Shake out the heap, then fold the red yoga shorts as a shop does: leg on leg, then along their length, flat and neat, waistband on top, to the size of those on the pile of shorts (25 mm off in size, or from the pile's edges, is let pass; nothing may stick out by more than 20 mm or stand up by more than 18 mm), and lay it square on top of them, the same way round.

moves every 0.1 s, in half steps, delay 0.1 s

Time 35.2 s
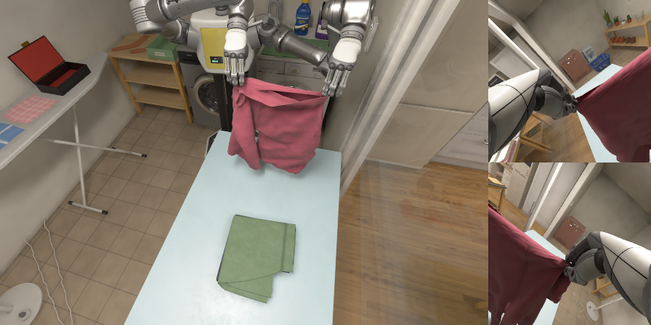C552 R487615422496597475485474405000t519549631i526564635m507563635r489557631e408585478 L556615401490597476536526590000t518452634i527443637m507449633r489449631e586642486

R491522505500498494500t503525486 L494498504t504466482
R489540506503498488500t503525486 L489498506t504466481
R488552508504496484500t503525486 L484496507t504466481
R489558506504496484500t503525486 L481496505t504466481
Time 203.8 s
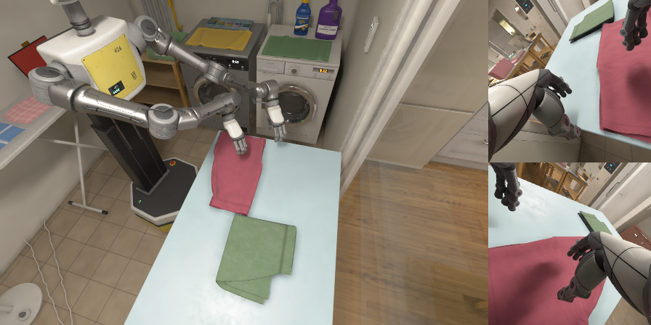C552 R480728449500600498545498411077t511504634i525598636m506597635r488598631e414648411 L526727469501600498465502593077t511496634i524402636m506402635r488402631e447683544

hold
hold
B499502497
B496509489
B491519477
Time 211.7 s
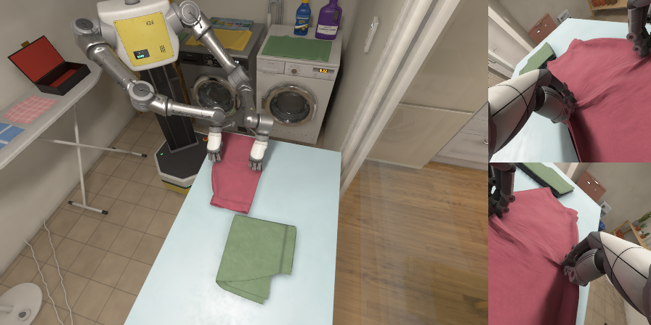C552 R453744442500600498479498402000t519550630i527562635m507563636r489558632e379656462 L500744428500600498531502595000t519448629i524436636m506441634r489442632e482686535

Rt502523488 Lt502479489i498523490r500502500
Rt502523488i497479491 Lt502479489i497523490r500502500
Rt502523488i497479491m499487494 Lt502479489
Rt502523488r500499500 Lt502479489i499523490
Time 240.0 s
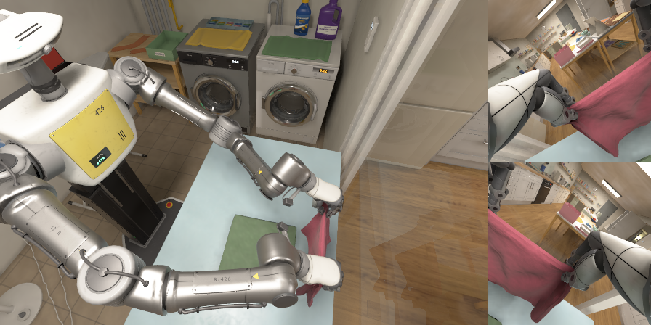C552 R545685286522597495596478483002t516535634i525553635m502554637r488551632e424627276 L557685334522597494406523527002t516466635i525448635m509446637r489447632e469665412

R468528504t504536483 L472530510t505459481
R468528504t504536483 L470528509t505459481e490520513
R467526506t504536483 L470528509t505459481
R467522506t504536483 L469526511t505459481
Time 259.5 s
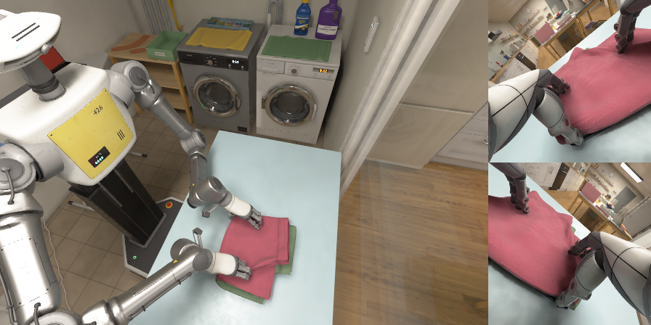C552 R475736305509600499599491485099t509493633i525604637m507613635r489613632e389651252 L486736349508600498405509529104t509507633i525385634m506389636r488387631e428707439

R500504500499504502500 L508504501501502503500m501497499
R500504500 L508504501501502503500
R500504500 L506504500501504503500
hold
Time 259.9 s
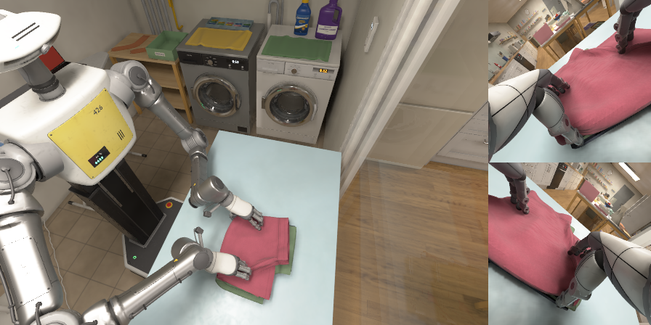C552 R475736305509600499598491484098t509493633i525603637m507613635r489613632e389652252 L488736349508600498405508531104t509508633i525386634m507388635r488387631e429707439

R500504500500502504500 Lm500498500
Ri499498500 L502504501i500496498
Lm500497500
Rt500498500
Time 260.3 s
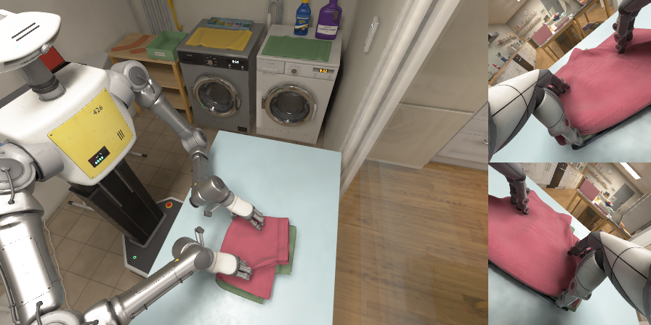C552 R475736305508600499598492483098t509493633i525602637m507613635r489613632e390652252 L488736349508600498406508532104t509508633i525386634m507388635r488387631e430706439

Rt499497500
Ri498498501
Rt500499500 Lm499497500
Lm499497501
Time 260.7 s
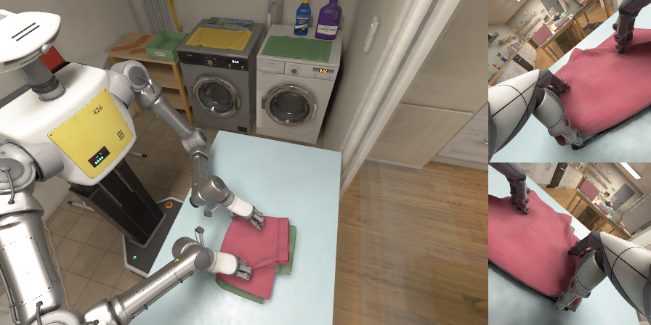C552 R475736305508600499598492483101t509490633i524602637m507613635r489613632e390652252 L488736349508600498406508532104t509508633i525386634m507387635r488387631e430706439

hold
R496502498i499500500 L499500502i500495497
R496498498 L499496502e508496501
R494492500i499501499 L497490503e508496501
R493484501i500502499 L492484503i501498499e504496500
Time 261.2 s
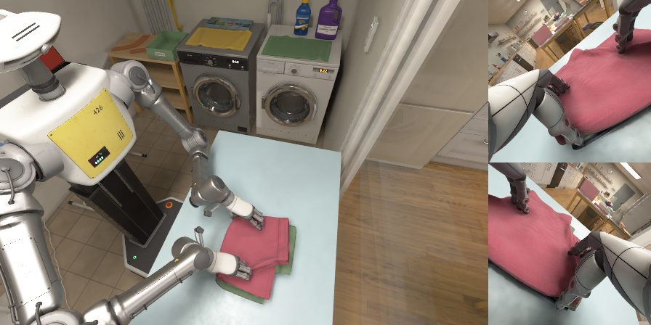C552 R475736305508600499598492483102t509490633i524603637m507613635r489613632e390651252 L488736349508600498406508532104t509508633i524385634m506386636r488387631e430706440

R488476504i500502499 L487478505i500501500e502498501
R485470505i501502500 L482470508i500502501m501501500
R484466507i501506499 L479466509m501502499
R484464507i501506499 L480464507t500502500
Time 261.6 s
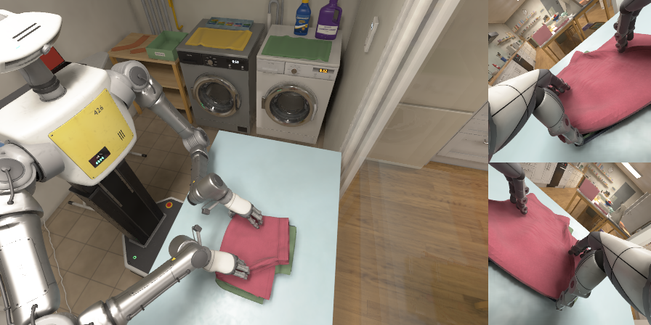C552 R473731305507600499598493483103t509490633i524606636m507613635r489613632e389649250 L486732350507600498406507532103t509507633i524389635m506385636r488387631e430706440

R487462505500500500500i501505499 L482462506t500503500m500501500
R490460504 L487460505t500503500
R493460501 L491460505
R494462500 L495462507
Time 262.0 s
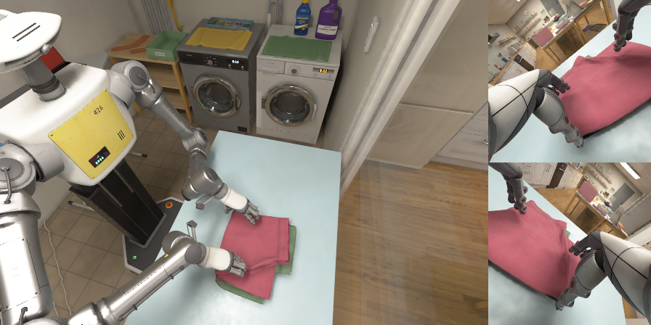C552 R470724306507600499598493483103t509490633i525611635m507613635r489613632e388644248 L482724351507600498406507532104t509510633i525388635m507387635r488387631e430706440

R496466500 L498466506
R496468498 L498470506
R497478501 L498478504
R497490501
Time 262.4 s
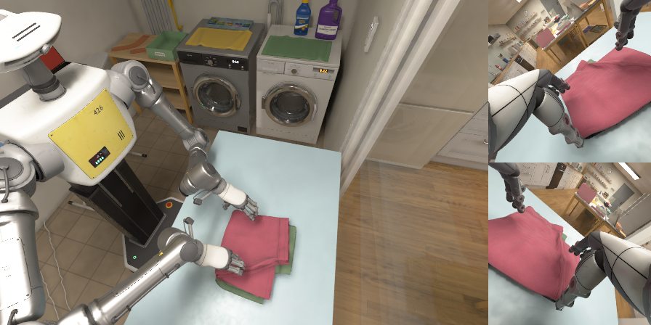C552 R470717305507600499598493483103t509490633i525611635m507613635r489613632e387640246 L482717352507600498406507532104t509510633i525388635m507387636r488387631e431705438

hold
hold
L501498503t500499501m500501500
L507498503498506499500t501494501i500503501m500504500r500504500e515492511
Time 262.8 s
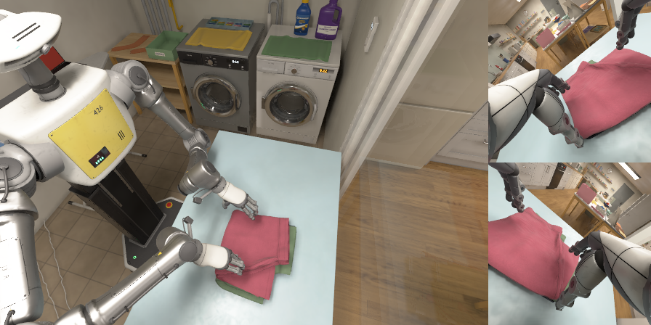C552 R470716305507600499598493483103t509490633i525611635m507613635r489613632e387639246 L482716352507600498406507532104t509510633i525388635m507387636r488387631e432705438

L516498502499514497500t502490501i500507501m500507500r500507500
L523500503501520498500t502490501i500510501m500510500r500510500
L527500503500522500500i500509499m500510500r500510500
L530500501498524499500i500508499m500511500r500510500
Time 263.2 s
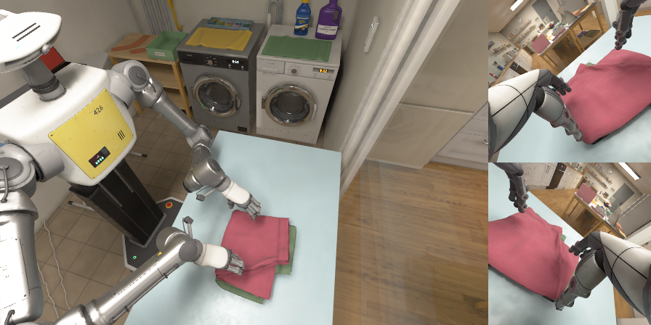C552 R470716305507600499598493483103t509490633i525611635m507613635r489613632e387639246 L486716352508600498410508542085t510499636i524398636m507397636r488397631e436703441

L532500502498526499500t501498498i500509499m500510499r500510500
L534502501498528499500t501494499i500509500m500511500r500510500
L534502501498528499500t501491500i500510500m500510500r500511500
L536504502498530499500t502490500i500510500m500511500r500511500
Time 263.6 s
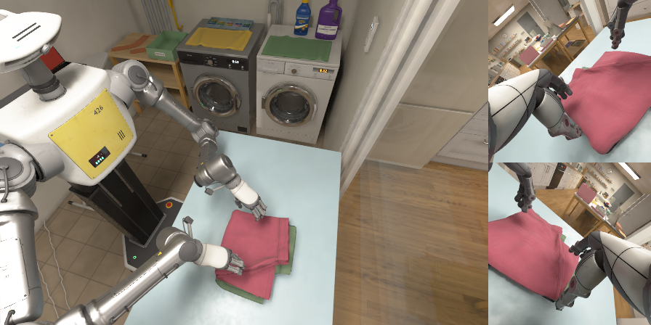C552 R470716305507600499598493483103t509490633i525611635m507613635r489613632e387639246 L493717351507600496420508559067t511494634i524409635m507410635r489410631e441699447

L536504502498532499500t502490500i500506500m500505500r500505500
L537504500496532498500t502490500i500505500m500505500r500505500
L537504500496532498500t500501500i501500500m500501500
L536506502498532499500t500493499i500506499m500504499r500502500
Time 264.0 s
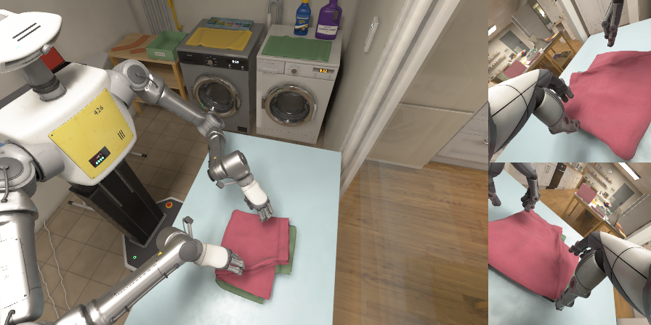C552 R470716305507600499598493483103t509490633i525611635m507613635r489613632e387639246 L501718351507600493435510575047t513481634i524418635m507419635r489419631e448693452

L536506502498534499500t500499500i500501500m500501500
L536506502498534499500t501496500i500502500
L537506500497534501500t500492499i500504500m500502500
L534510501497532501500t501480496i499511498m500506498
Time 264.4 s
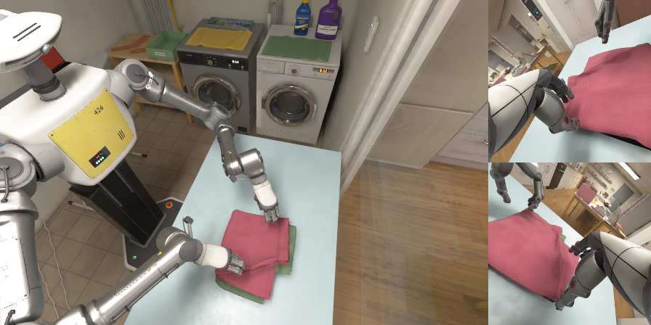C552 R470716305507600499598493483103t509490633i525611635m507613635r489613632e387639246 L509720351505599491456510589042t514479634i525421635m507421635r489420631e456685456

L534510501498532499500t500501500i500499500m500500501
L532510500498532499500m500497501
L532510500496530498500t498510502m500497501
L528510501496528500500
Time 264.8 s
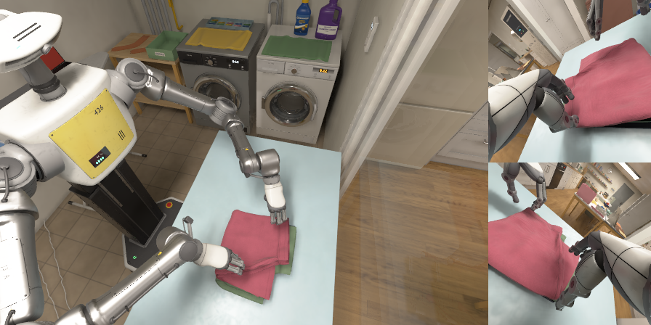C552 R470716305507600499598493483103t509490633i525611635m507613635r489613632e387639246 L516722350503599489478511597038t514476633i525422635m507421635r489420631e464676456

L525512502498528499500
L523512501500526500500
L522510500500524500500
L520508499498522499500
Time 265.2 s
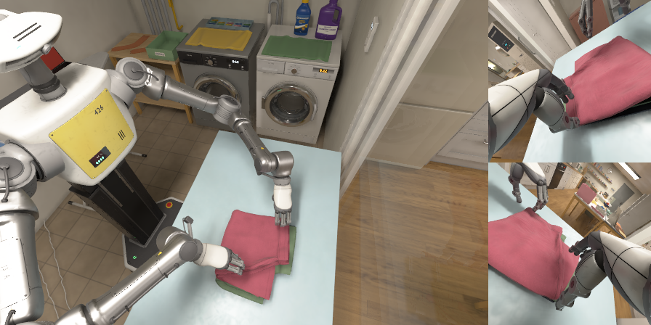C552 R470716305507600499598493483103t509490633i525611635m507613635r489613632e387639246 L522725350500599487497513599041t514478634i525421635m507421635r489420631e469670452

L519510501498520499500
L515510500500518500500
L513506501500516500500
L506502500
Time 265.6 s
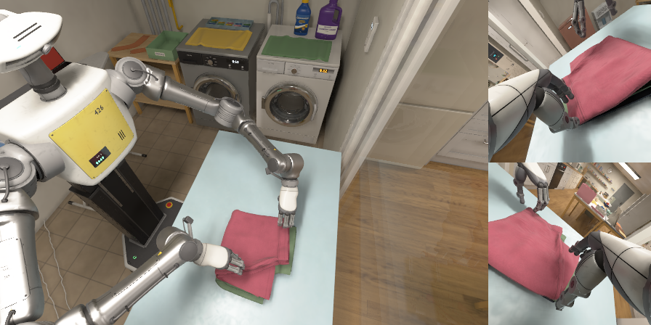C552 R470716305507600499598493483103t509490633i525611635m507613635r489613632e387639246 L526728350498599486512514598041t514478634i525421635m507421635r489420631e472667444

hold
L497498501500500500500
hold
hold
